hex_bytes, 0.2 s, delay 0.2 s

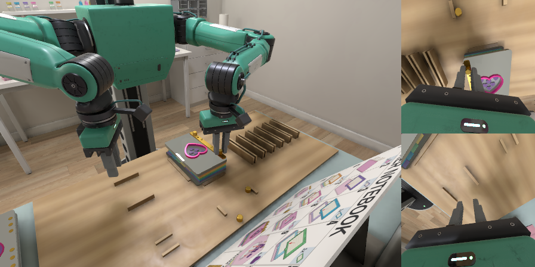R -199 329 365, 0 100 -1, 10 -1 -100, 24. L 55 374 487, 0 100 0, -97 0 -26, 13. Base. Camera 449, 0 55 84, 100 0 0

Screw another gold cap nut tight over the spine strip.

800800800800800800C938018008007FA7E8807FFF800800800
